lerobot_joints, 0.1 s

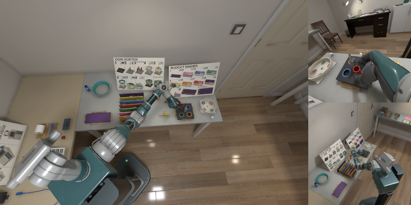R joints 18 34 86 62 -73 -96 148, -22 -731 71, -53 -52 -67, -70 72 -1, 22, tips 15 27 125, 24 64 126, 6 63 126, -10 43 56, -22 41 51. Torso joints 710. Base. Camera -183 -180 1151, 29 -35 -89, -76 -65 1
{"j1.pos": 18.1, "j2.pos": 34.5, "j3.pos": 85.5, "j4.pos": 61.6, "j5.pos": -73.4, "j6.pos": -96.2, "j7.pos": 147.8, "grip.pos": 22, "thumb_x.pos": 14.5, "thumb_y.pos": 26.7, "thumb_z.pos": 124.7, "index_x.pos": 23.6, "index_y.pos": 63.6, "index_z.pos": 125.8, "middle_x.pos": 6.0, "middle_y.pos": 63.0, "middle_z.pos": 125.6, "ring_x.pos": -9.9, "ring_y.pos": 42.9, "ring_z.pos": 55.6, "little_x.pos": -21.8, "little_y.pos": 41.4, "little_z.pos": 50.6, "t1.pos": 709.9, "forward.pos": 0.0, "left.pos": 0.0, "turn_left.pos": 0.0}

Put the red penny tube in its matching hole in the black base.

{"j1.pos": 18.7, "j2.pos": 33.8, "j3.pos": 84.5, "j4.pos": 65.2, "j5.pos": -74.0, "j6.pos": -97.8, "j7.pos": 145.2, "grip.pos": 26, "thumb_x.pos": 14.5, "thumb_y.pos": 25.3, "thumb_z.pos": 124.7, "index_x.pos": 23.6, "index_y.pos": 66.7, "index_z.pos": 125.8, "middle_x.pos": 6.0, "middle_y.pos": 66.0, "middle_z.pos": 125.6, "ring_x.pos": -10.0, "ring_y.pos": 43.1, "ring_z.pos": 55.3, "little_x.pos": -21.4, "little_y.pos": 41.4, "little_z.pos": 50.7, "t1.pos": 709.9, "forward.pos": 0.0, "left.pos": 0.0, "turn_left.pos": 0.0}
